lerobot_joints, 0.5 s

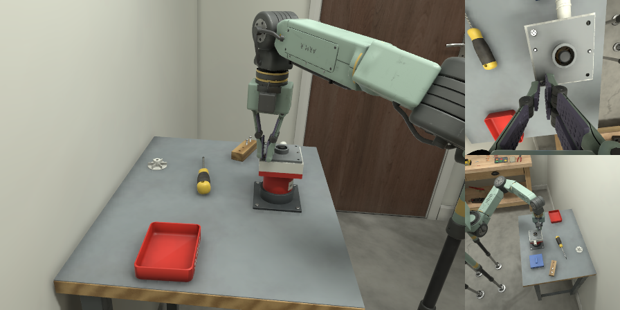R joints -46 112 77 109 65 95 43, 653 -102 141, 0 0 -100, -94 33 0, 8. Torso joints 584. Base. Camera 804 616 473, -10 -90 -43, -99 9 4
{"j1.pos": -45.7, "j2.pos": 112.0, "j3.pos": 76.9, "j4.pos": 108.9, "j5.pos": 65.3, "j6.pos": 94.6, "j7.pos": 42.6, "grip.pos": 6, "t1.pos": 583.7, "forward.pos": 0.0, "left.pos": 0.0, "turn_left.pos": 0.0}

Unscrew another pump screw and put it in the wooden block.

{"j1.pos": -45.7, "j2.pos": 112.0, "j3.pos": 76.3, "j4.pos": 109.7, "j5.pos": 64.7, "j6.pos": 94.9, "j7.pos": -26.4, "grip.pos": 5, "t1.pos": 584.1, "forward.pos": 0.0, "left.pos": 0.1, "turn_left.pos": 0.0}
